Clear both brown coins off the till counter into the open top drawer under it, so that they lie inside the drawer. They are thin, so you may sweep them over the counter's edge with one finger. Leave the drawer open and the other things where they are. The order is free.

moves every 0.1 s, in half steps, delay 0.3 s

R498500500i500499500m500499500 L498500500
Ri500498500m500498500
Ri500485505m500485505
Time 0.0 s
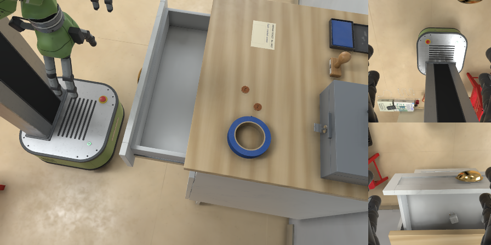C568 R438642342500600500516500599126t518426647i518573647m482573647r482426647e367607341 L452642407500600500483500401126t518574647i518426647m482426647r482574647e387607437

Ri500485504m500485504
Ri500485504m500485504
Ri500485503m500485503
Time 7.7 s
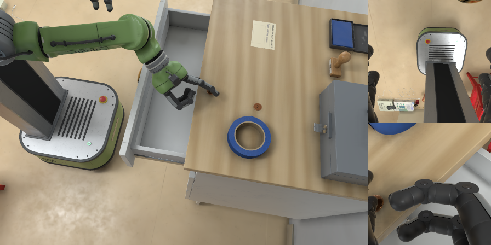C568 R507677331558566453425520437037t518426647i518478598m482478598r482423645e396623347 L452642407500600500483500401126t518574647i518426647m482426647r482574647e387606437

R464488498
R482472502
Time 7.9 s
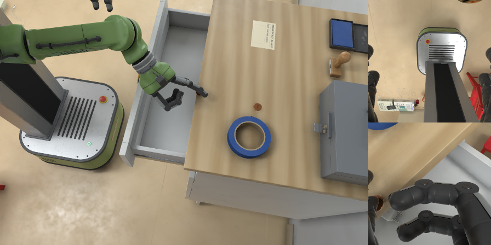C568 R500677330558566453425520437037t518426647i518478598m482478598r482423646e388625345 L452642407500600500483500401126t518574647i518426647m482426647r482574647e387606437

R498460502
R516452502
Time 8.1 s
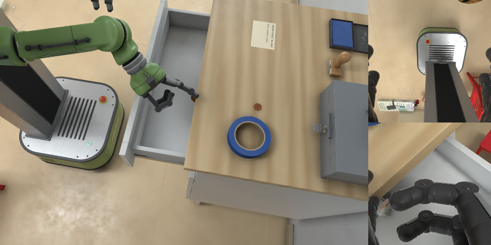C568 R494677330557567452425520437037t518426647i518478598m482478598r482425646e383625344 L452642407500600500483500401126t518574647i518426647m482426647r482574647e387606437

R542450503
R562458505e564472511
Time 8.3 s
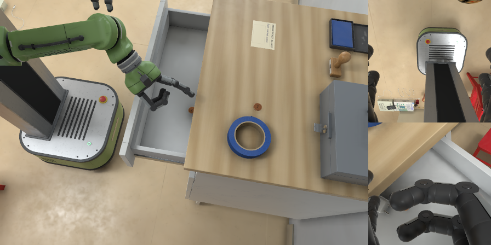C568 R492673330557567452425519437037t518426647i518478598m482478598r482426646e381624344 L452642407500600500483500401126t518574647i518426647m482426647r482574647e387606437

R576468505e578470513
R582480505e582476513
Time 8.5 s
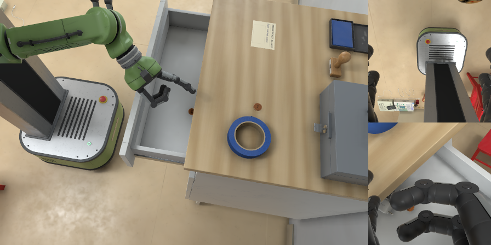C568 R494669330557566452425519437037t518426647i518478598m482478598r482426646e382624344 L452642407500600500483500401126t518574647i518426647m482426647r482574647e387606437

R584492507e584476511
R584496507
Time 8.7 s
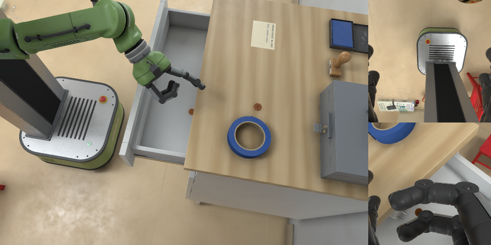C568 R500664330557567452425519437037t518426647i518478598m482478598r482426646e389621346 L452642407500600500483500401126t518574647i518426647m482426647r482574647e387606437

R582500505
R578504505
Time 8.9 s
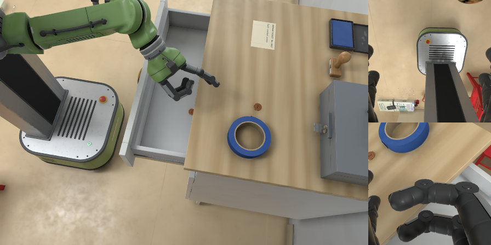C568 R510662331557567452424519437037t518426647i518478598m482478598r482426646e398618347 L452642407500600500483500401126t518574647i518426647m482426647r482574647e387607437

R566506505
R548506505
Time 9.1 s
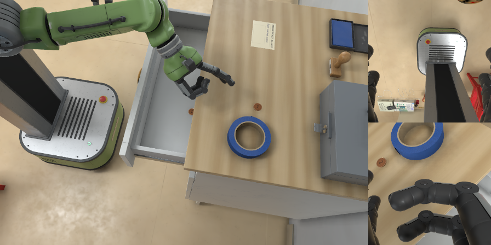C568 R520662332557567451424518437037t518426647i518478598m482478598r482426646e408615349 L452642407500600500483500401126t518574647i518426647m482426647r482574647e387607437

R524504502
hold
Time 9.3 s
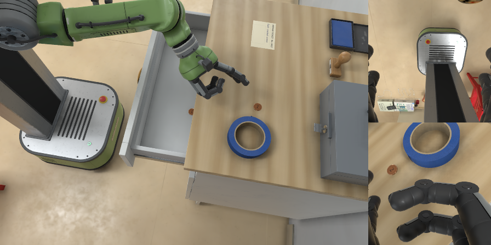C568 R529663332556567451424518437037t518426647i518478598m482478598r482426646e418611350 L452642407500600500483500401126t518574647i518426647m482426647r482574647e387607437

R496498500
hold
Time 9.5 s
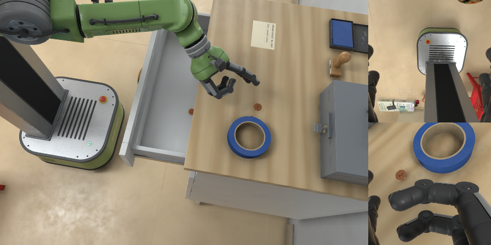C568 R535663333556567451424518437037t518426647i518478598m482478598r482426646e424608351 L452642407500600500483500401126t518574647i518426647m482426647r482574647e387607437

hold
hold
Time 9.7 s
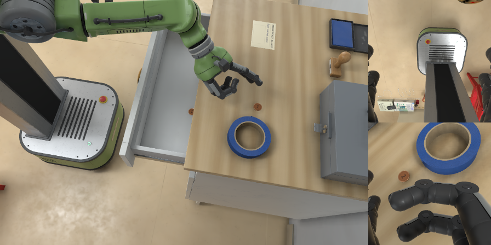C568 R536664333557567452424519437037t518426647i518478598m482478598r482426646e425607351 L452642407500600500483500401126t518574647i518426647m482426647r482574647e387607437

R512510476
R527520450
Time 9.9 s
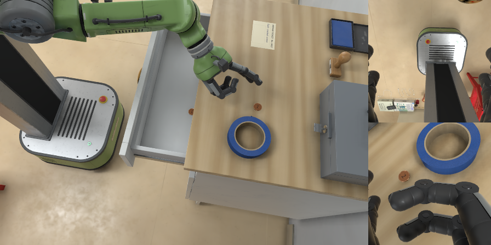C568 R535664333557567452425519437037t518426647i518478598m482478598r482426646e425607351 L452642407500600500483500401126t518574647i518426647m482426647r482574647e387606437

R529530444
R525536450
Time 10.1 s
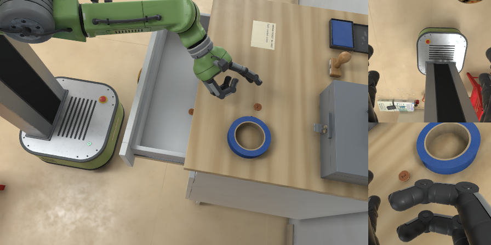C568 R535664333557567452425519437037t518426647i518478598m482478598r482426646e425607351 L452642407500600500483500401126t518574647i518426647m482426647r482574647e387607437

R514538466
R506534480
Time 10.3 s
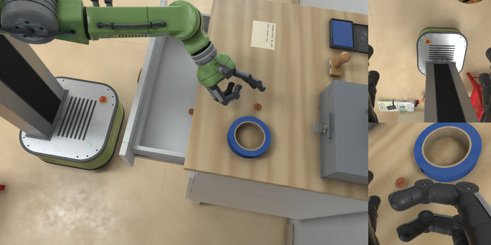C568 R539666328557567452425519437037t518426647i518478598m482478598r482426646e428606349 L452642407500600500483500401126t518574647i518426647m482426647r482574647e387607437

R500530492
R494522498
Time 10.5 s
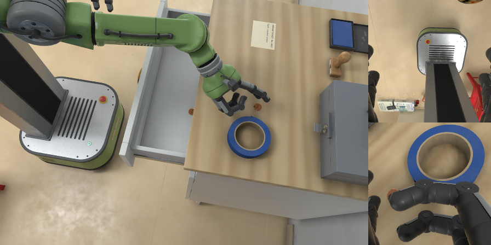C568 R542670322557567452424519437037t518426647i518478598m482478598r482426646e433604347 L452642407500600500483500401126t518574647i518426647m482426647r482574647e387607437

R482512502
R466508502
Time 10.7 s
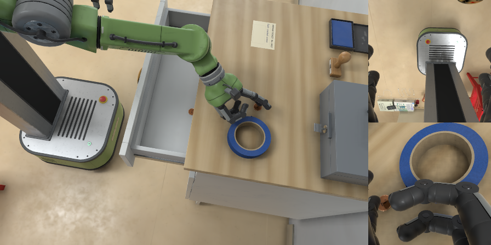C568 R543675320557567452425519437037t518426647i518478598m482478598r482426646e437602346 L452642407500600500483500401126t518574647i518426647m482426647r482574647e387607437

R448506501
R432504503
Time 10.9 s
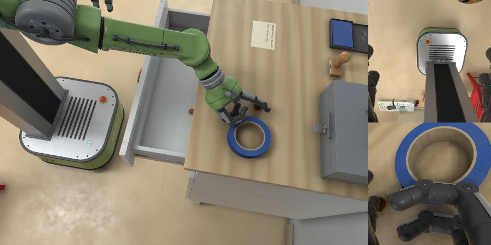C568 R543677320557566452425520437037t518426647i518478598m482478598r482424646e436603345 L452642407500600500483500401126t518574647i518426647m482426647r482574647e387607437

R420504503
R412504503
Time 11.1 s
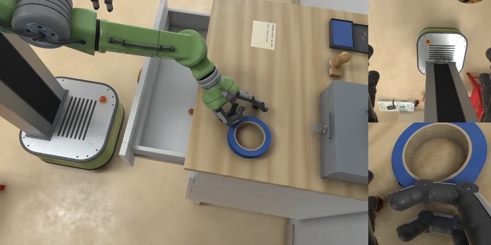C568 R541677320558566452425520437037t518426647i518478598m482478598r482422645e433606345 L452642407500600500483500401126t518574647i518426647m482426647r482574647e387607437

R408504505
R408502505
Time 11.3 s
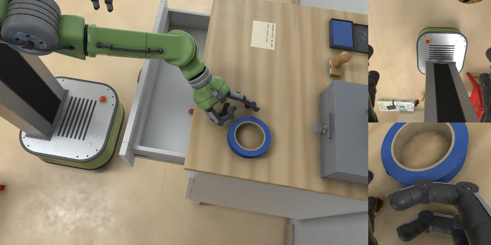C568 R534677321558567453425520437037t518426647i518478598m482478598r482422645e424611345 L452642407500600500483500401126t518574647i518426647m482426647r482574647e387606437

R410502505
R414502503
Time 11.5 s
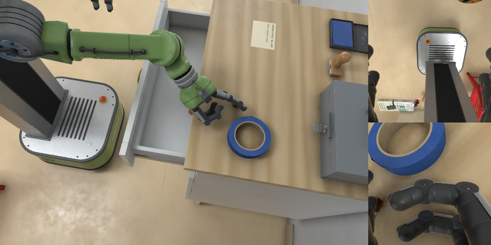C568 R525677321558566453425521437037t518426647i518478598m482478598r482422645e414617345 L452642407500600500483500401126t518574647i518426647m482426647r482574647e387606437

R422502503
R430500503
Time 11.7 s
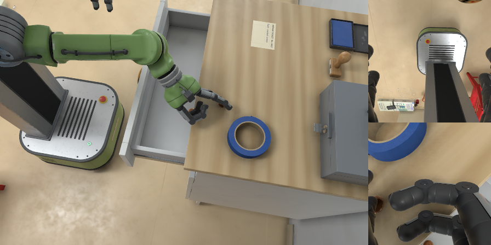C568 R515677321558566453425521437037t518426647i518478598m482478598r482422645e403620344 L452642407500600500483500401126t518574647i518426647m482426647r482574647e387606437

R440500503
R450500503
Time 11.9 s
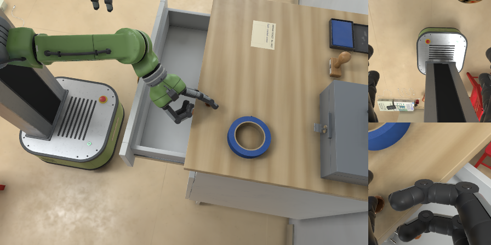C568 R506677322558566453425520437037t518426647i518478598m482478598r482422645e394622344 L452642407500600500483500401126t518574647i518426647m482426647r482574647e387606437

R464488502
R478472502e480488498
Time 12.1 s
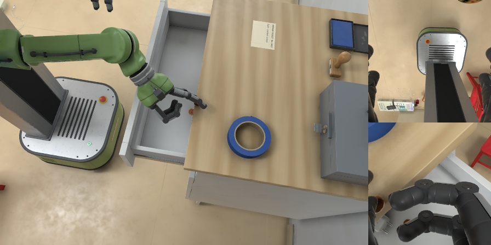C568 R499677322558566453425520437037t518426647i518478598m482478598r482423645e386624343 L452642407500600500483500401126t518574647i518426647m482426647r482574647e387606437

R486456498
R488452496
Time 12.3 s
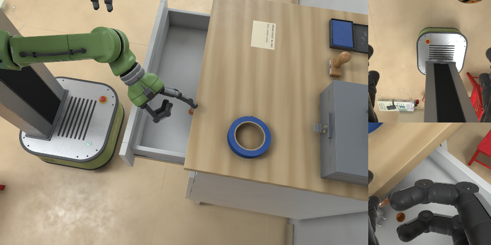C568 R493677322558567452425520437037t518426647i518478598m482478598r482425646e381624343 L452642407500600500483500401126t518574647i518426647m482426647r482574647e387607437

R492466496
hold
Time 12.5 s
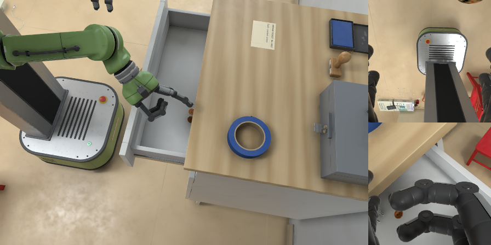C568 R491674322557566452425519437037t518426647i518478598m482478598r482426646e379623343 L452642407500600500483500401126t518574647i518426647m482426647r482574647e387606437

hold
hold
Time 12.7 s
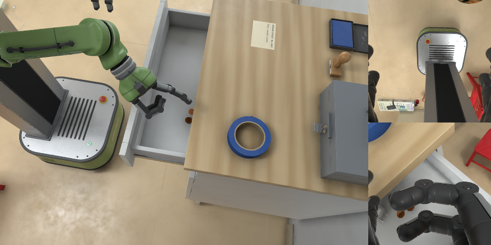C568 R489669322557567452425519437037t518426647i518478598m482478598r482426646e377621342 L452642407500600500483500401126t518574647i518426647m482426647r482574647e387606437

hold
hold
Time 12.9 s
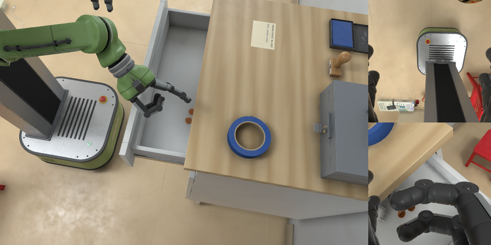C568 R489667322557567452425519437037t518426647i518478598m482478598r482426646e377621342 L452642407500600500483500401126t518574647i518426647m482426647r482574647e387606437

R496498502
hold
